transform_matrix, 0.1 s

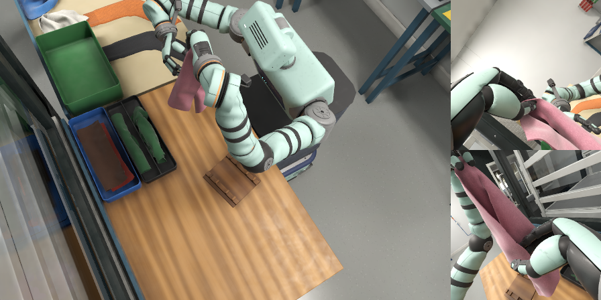R 469 -40 1132, -47 83 -29, 87 50 0, 18, tips 13 24 104, 18 55 106, 4 54 105. L 483 6 1277, -2 -62 -79, 14 78 -61, 0, tips 14 -38 103, 20 -44 105, 4 -42 104. Base. Camera 741 506 1938, -27 -31 -91, -87 49 8
right matrix: -0.145 0.868 -0.475 0.469 0.250 0.496 0.831 -0.040 0.957 0.002 -0.289 1.132; gripper: 0.018; thumb: 0.013 0.024 0.104; index: 0.018 0.055 0.106; middle: 0.004 0.054 0.105
left matrix: -0.990 0.139 -0.022 0.483 0.123 0.777 -0.618 0.006 -0.068 -0.614 -0.786 1.277; gripper: 0.000; thumb: 0.014 -0.038 0.103; index: 0.020 -0.044 0.105; middle: 0.004 -0.042 0.104
base: 0.000 0.000 0.000

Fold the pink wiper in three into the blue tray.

right matrix: -0.145 0.868 -0.474 0.468 0.249 0.496 0.832 -0.040 0.958 0.002 -0.288 1.132; gripper: 0.016; thumb: 0.013 0.025 0.104; index: 0.018 0.053 0.105; middle: 0.004 0.055 0.105
left matrix: -0.990 0.139 -0.023 0.483 0.123 0.777 -0.618 0.006 -0.068 -0.614 -0.786 1.277; thumb: 0.015 -0.054 0.096; index: 0.016 -0.032 0.099; middle: 0.004 -0.038 0.102
